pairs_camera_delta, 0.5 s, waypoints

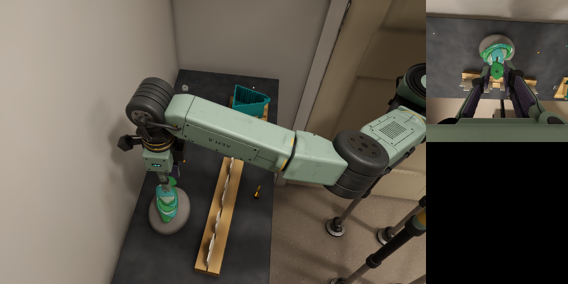R -104 83 761, 0 60 80, 11 -80 60, 26. Camera 840, 0 -60 -80

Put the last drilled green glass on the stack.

position x=-12 y=+10 z=+15 rotation rx=-0.1 ry=-0.1 rz=+0.1 grip=-4
